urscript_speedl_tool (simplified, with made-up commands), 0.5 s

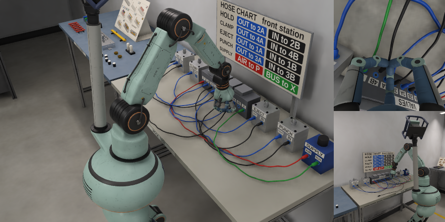R 224 954 1387, 15 98 11, -59 0 81, 0, tips 0 -10 133, 7 3 132, -3 4 132. Base. Camera 1004, -4 56 83, 100 7 0

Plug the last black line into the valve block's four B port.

speedl(in_tool([-0.016, 0.004, 0.014, 0.01, 0.00, -0.01]), a=5)
rq_move(210)
set_thumb([0.000, 0.000, 0.000])
set_index([0.000, 0.000, 0.000])
set_middle([0.000, 0.000, 0.000])
set_base([0.000, 0.000, 0.000])
